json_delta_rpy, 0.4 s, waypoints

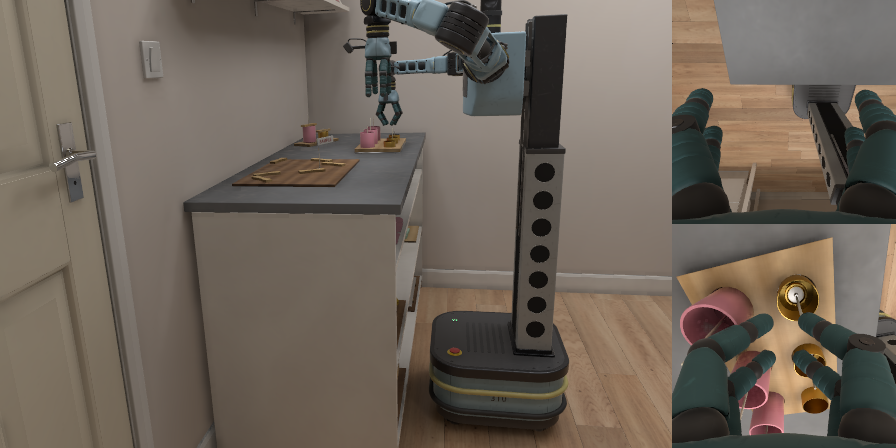R 424 -610 919, 0 0 -100, -98 20 0, 19, tips 18 -16 131, 19 20 132, -19 16 131, -19 -16 131. L 350 289 1095, 0 0 -100, 0 -100 0, 112, tips 19 66 131, 19 -66 131, -19 -66 131, -19 66 131. Base. Camera 151 1846 1171, 20 -94 -27, -98 -20 -4

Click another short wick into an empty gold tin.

{"right": {"position": {"x": -15.1, "y": 2.7, "z": -11.3}, "rotation": {"roll": 0.1, "pitch": -0.1, "yaw": 0.0}, "grip": 0.15, "thumb": {"thumb_x": 0.0, "thumb_y": -0.1, "thumb_z": 0.0}, "index": {"index_x": 0.0, "index_y": -3.0, "index_z": -1.0}, "middle": {"middle_x": 0.0, "middle_y": 0.1, "middle_z": 0.0}}, "left": {"position": {"x": -1.1, "y": 0.8, "z": 0.2}, "rotation": {"roll": -0.1, "pitch": -0.1, "yaw": 0.0}}, "base": {"forward": -0.1, "left": -0.2, "turn_left": -0.1}}
